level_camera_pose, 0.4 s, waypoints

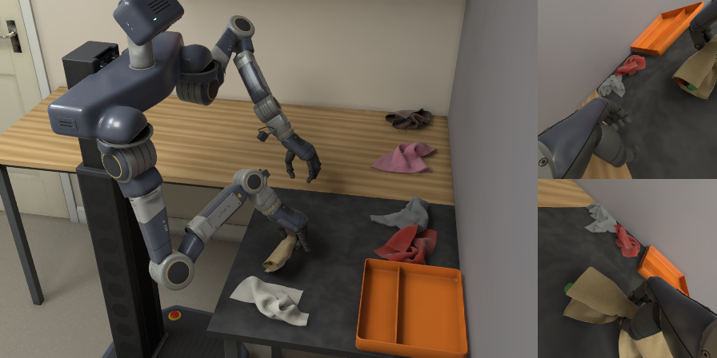R 54 1067 1345, 3 100 0, 99 -3 -13, 2, tips 17 33 124, 21 51 126, 4 49 125, -12 48 121, -28 90 109. L 86 1017 1610, 2 100 -1, -91 2 42, 40, tips 15 -20 124, 21 -75 125, 4 -75 125, -12 -75 122, -28 -77 109. Base. Camera 1129, -1 54 84, 100 1 0
R513767586503600500599497487002t500500500i500500500m500500500r500500500l500500500 L521754653502600499409502542040t500500500i500500500m500500500r500500500l500500500 B500500500

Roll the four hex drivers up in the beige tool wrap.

R520765579503600500599497489000t500515495i499491497m500496498r499500499 Lm500499500
